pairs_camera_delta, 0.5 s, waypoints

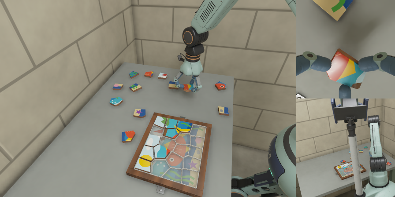R 191 -51 875, 5 76 65, 100 0 -8, 43, tips 0 -30 133, 26 14 133, -26 14 133. Base. Camera 580, -5 -77 -64

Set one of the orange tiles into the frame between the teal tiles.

position x=-33 y=+51 z=-59 rotation rx=-2.7 ry=-31.9 rz=-26.8 grip=-14 thumb thumb_x=+0 thumb_y=+4 thumb_z=-1 index index_x=-9 index_y=-4 index_z=-4 middle middle_x=+8 middle_y=-4 middle_z=-4 | base forward=+0 left=+0 turn_left=+0.0
